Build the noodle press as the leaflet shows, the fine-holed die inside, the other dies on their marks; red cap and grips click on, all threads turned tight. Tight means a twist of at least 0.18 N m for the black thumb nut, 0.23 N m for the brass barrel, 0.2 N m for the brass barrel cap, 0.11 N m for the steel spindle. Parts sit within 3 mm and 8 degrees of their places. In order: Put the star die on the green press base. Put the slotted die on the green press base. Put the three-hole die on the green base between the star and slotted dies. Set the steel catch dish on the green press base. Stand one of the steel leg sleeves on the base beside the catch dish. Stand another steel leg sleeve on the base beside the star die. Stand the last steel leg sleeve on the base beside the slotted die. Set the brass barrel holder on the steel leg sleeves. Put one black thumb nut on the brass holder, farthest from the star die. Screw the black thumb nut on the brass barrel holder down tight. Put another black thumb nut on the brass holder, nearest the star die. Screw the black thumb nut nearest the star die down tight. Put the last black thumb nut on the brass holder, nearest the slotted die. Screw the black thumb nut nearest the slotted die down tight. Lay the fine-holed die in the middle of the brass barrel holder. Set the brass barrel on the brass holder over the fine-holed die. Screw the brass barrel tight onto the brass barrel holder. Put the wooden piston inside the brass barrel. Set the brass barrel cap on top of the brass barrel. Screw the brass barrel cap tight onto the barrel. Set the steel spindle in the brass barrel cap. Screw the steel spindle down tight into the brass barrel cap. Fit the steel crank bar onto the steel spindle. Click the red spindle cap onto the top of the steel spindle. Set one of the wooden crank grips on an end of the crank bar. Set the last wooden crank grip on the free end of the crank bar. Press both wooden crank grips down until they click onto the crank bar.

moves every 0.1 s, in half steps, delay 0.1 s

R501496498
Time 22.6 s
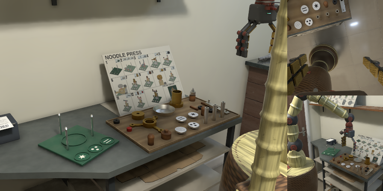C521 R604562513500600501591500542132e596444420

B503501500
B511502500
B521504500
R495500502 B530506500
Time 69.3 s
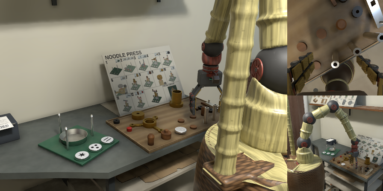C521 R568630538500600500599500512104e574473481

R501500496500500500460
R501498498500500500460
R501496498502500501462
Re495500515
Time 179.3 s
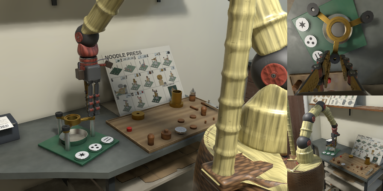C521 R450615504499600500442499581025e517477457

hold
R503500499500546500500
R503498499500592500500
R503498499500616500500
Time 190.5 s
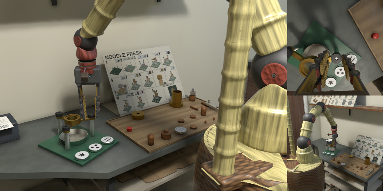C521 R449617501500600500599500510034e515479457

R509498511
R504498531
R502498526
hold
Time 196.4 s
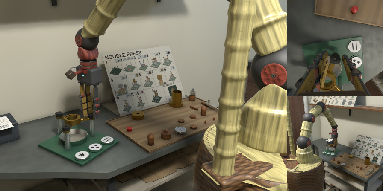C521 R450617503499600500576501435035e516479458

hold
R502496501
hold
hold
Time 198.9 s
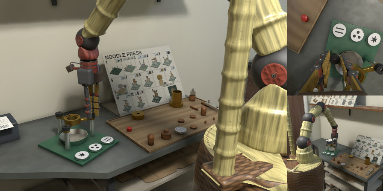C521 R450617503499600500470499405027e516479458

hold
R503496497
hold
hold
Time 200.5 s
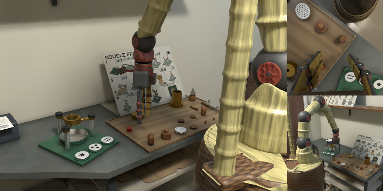C521 R502618501498600501474500403066e542464454

R631504550499496497500
R618504549
R601504543501498496500
R581508534501498496500
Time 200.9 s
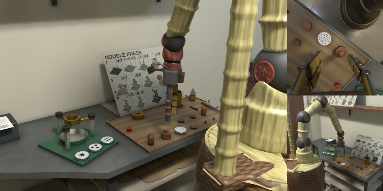C521 R528619510499600500476499403066e555463459

R557512524
R535516514
R516510508
hold
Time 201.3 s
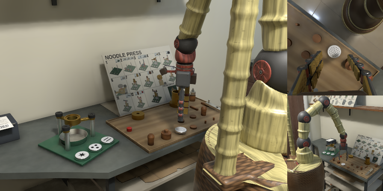C521 R538623514500600500477500403066e560464463

hold
hold
R501520498
R500544500
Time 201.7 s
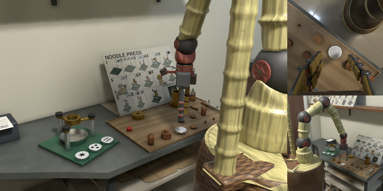C521 R538623515500600500477500403066e560465464

R501556498
R499550502
R501538496
R503524499
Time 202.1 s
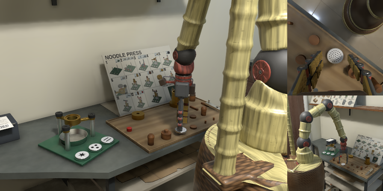C521 R538634515501600500477500403066e557471470

R503508499
hold
hold
hold
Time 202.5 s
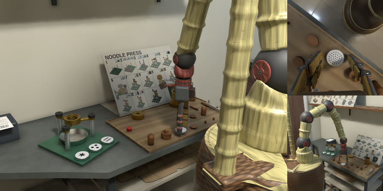C521 R538636515500600500477500403066e556473472

R503498499502498501460
R503498499502498501460
R501498498500500500460
hold
hold
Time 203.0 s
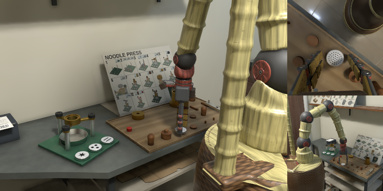C521 R538637515500600501478501403066e556473472

R503496499500500500460
R503496499500500500460
R503496499500500500460
R503498499500500500490
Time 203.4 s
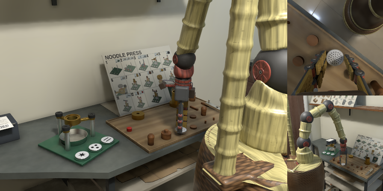C521 R538636515500600501477501403046e556473472

R503498499500500500490
R503498499500500500490
hold
hold
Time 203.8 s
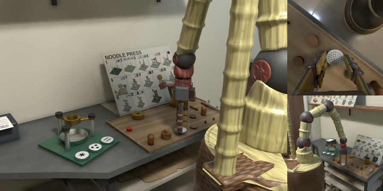C521 R538636515500600500477500403045e556473472

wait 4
R501472498
R492448497500498500500
R460432493
R427436485500496500500
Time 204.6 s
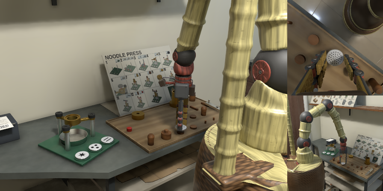C521 R537632515500600501478501402045e556470469

R395448480500496500500
R377460477499494502500
R369468476
R369470476499494504500
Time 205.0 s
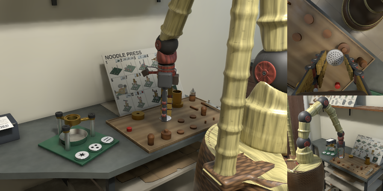C521 R518621511501600501481501402045e549466461

R369470474
R369470474499496502500
R369470474499496502500
R369470476499494502500
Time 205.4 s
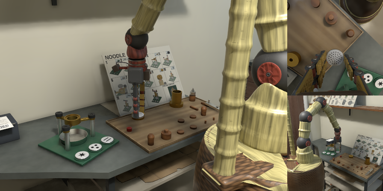C521 R490616506501600501484501401045e538467457

R369470476499494504500
R369470476499494504500
R373474475
R379476475501496503500
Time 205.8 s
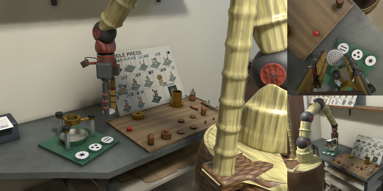C521 R463610501501600500488501401045e525471454

R393482478501496503500
R411486482499496502500
R432496487
R453508490499498502500
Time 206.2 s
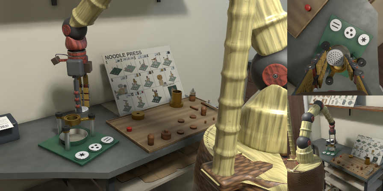C521 R440607497500600501491501400045e514477452

R474516495
R495520496
R503512499
Re489504507
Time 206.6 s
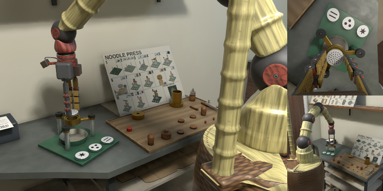C521 R433610495500600500492500400045e509481452

hold
hold
R503502497501500503500
R506506496
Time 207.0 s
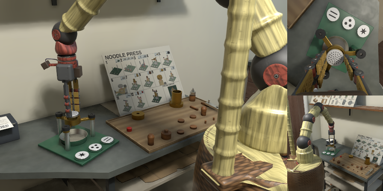C521 R433611496500600500492500400045e509481453

R506506496
R503504499
R502504501
R502504501
